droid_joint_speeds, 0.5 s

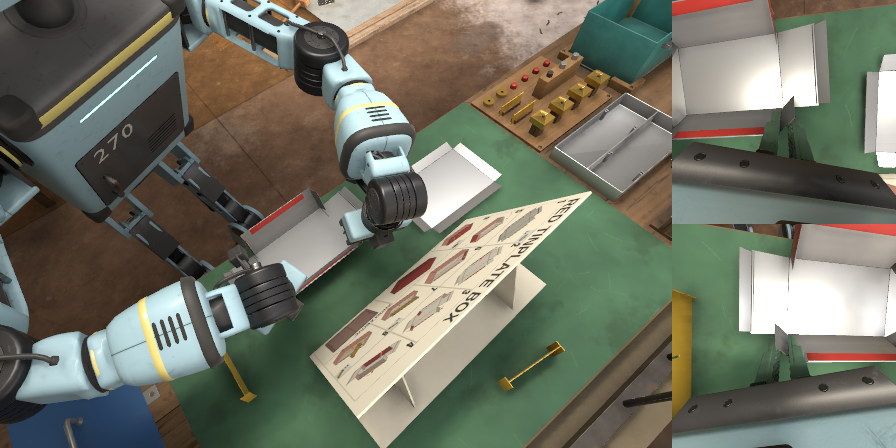R joints 111 30 -97 86 -74 80 -123, 497 -114 48, -29 20 -94, 9 98 18, 13. L joints 107 4 -87 47 93 -102 5, 567 67 51, -35 4 -94, 59 78 -19, 13. Torso joints 402. Base. Camera 767 -234 725, -33 39 -86, 85 51 -10

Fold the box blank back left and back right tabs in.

[0.10, -0.15, -0.13, -0.11, 0.04, 0.08, 0.59, 1.00, 0.03, -0.05, -0.05, 0.06, -0.08, -0.03, 0.65, 1.00, -0.001, 0.000, 0.000, 0.000]
